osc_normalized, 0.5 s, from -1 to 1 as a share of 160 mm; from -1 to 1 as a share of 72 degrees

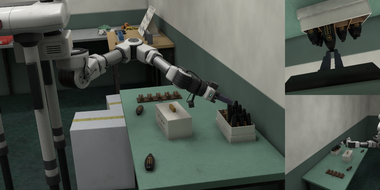R 863 -79 156, 87 -2 -49, 2 100 0, 12. Base. Camera 365 -1486 708, 9 94 -33, 99 -12 -6

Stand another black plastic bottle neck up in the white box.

[-0.004, 0.000, -0.203, 0.000, 0.000, 0.000, 1.00, 0.000, 0.000, 0.000]
